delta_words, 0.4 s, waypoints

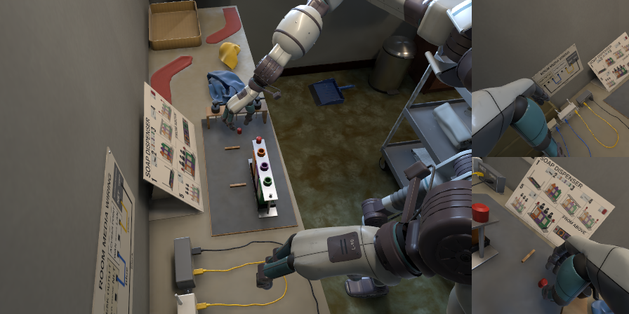R 14 987 895, 0 100 -1, -95 0 -30, 36, tips 21 30 153, 34 86 154, 9 86 154. L 122 541 164, 0 100 0, 100 0 -2, 119, tips 21 13 152, 30 -130 154, 6 -130 154. Base. Camera 1054, 0 81 59, 100 0 0

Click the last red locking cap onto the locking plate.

R right 1 down 22 near 1 tipaway 0 open 1t501501500i500500500m500500500 L right 0 B500500500
